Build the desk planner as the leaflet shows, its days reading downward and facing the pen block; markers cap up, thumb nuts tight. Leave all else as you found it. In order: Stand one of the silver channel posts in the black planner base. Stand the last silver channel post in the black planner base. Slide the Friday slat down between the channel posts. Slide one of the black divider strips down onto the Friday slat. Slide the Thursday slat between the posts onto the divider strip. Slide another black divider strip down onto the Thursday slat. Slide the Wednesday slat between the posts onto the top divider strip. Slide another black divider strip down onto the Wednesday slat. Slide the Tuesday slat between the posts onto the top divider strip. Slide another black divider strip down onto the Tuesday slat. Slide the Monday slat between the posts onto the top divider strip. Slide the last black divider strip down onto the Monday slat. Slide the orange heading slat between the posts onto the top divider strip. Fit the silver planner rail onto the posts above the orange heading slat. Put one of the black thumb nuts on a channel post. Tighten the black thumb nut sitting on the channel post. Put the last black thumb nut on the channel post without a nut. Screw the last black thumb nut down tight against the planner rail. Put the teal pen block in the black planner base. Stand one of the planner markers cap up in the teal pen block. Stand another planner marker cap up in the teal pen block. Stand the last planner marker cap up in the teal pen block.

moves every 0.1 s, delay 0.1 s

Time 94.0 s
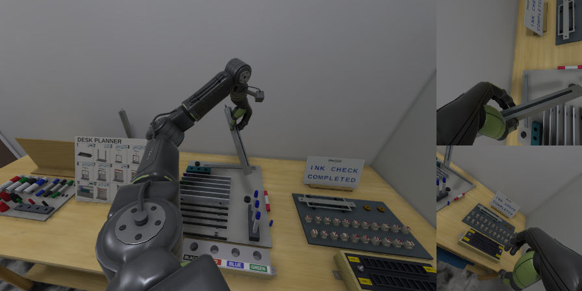C533 R625562254500600499522501597036t515521624i524572625m506573625r490540566l478539560e611557170 L515571396458591503430470436016t516468624i524436625m506437624r490458556l478459551e459557354 E558533

L469499519520483519500
L469499519520483519500
L470499520519483519500
L469499520519483519500
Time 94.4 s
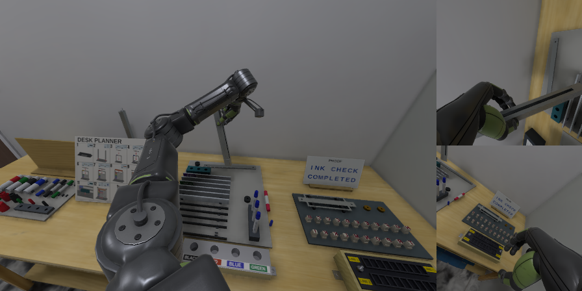C533 R625562254500600499522501597036t515521624i524572625m506573625r490540566l478539560e611557170 L501570406433573513458477412016t516468624i524436625m506437625r490458556l478459551e458557354 E558533

L470500519518484518500
L473500517517486516500
L479499514514489513500
L485499510510492510500
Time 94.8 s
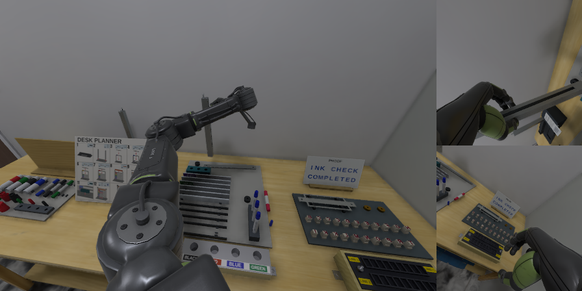C533 R625562254500600499522501597036t515521624i524572625m506573625r490540566l478539560e611557170 L488569414415551511484494401016t516468624i524437625m506437625r490458556l478459551e458559354 E558533

L491499505505495506500
L496498501502498503500
hold
hold
